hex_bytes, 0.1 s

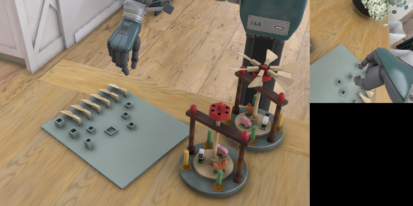R -75 625 960, 3 100 -1, -49 1 -87, 12, tips 15 27 124, 16 64 126, 6 43 73, -10 40 66, -21 39 60. Base. Camera 869, 0 62 79, 100 0 0

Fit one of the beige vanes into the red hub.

6F17EF88B7F981A83BE6E800800800800800800800800800800800800800800800800800800
